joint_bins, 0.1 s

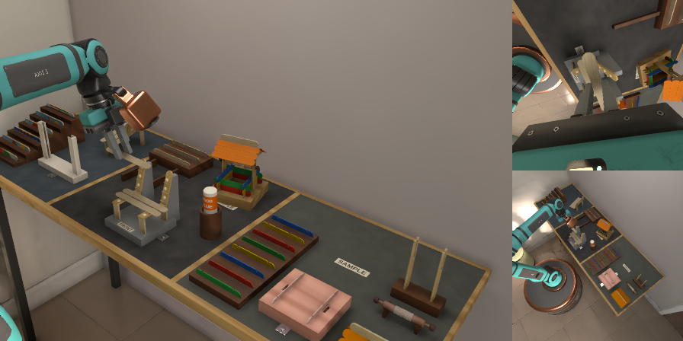R joints -31 -20 117 -18 81 118, 438 148 174, 18 -24 -95, 98 12 16, 17. Camera -119 -835 735, 63 61 -48, 71 -70 4

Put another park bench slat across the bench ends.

131 122 138 127 120 127 0
